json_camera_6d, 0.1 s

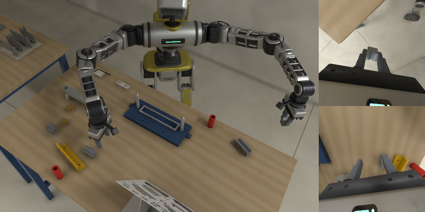R -241 145 1193, -1 64 77, -36 72 -60, 56. L 578 64 1265, -1 64 77, -9 -77 63, 30. Base. Camera 1119, 1 -64 -77
{"right": {"position": [-0.241, 0.145, 1.193], "rotation": [0.931, 0.286, -0.226, -0.364, 0.716, -0.595], "gripper": 0.056}, "left": {"position": [0.578, 0.064, 1.265], "rotation": [-0.996, 0.063, -0.068, -0.092, -0.767, 0.635], "gripper": 0.030}, "base": [0.000, 0.000, 0.000]}

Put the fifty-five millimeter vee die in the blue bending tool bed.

{"right": {"position": [-0.288, 0.161, 1.198], "rotation": [0.898, 0.349, -0.268, -0.439, 0.688, -0.577], "gripper": 0.056}, "left": {"position": [0.578, 0.064, 1.265], "rotation": [-0.996, 0.063, -0.068, -0.092, -0.768, 0.634], "gripper": 0.020}, "base": [0.000, 0.000, 0.000]}
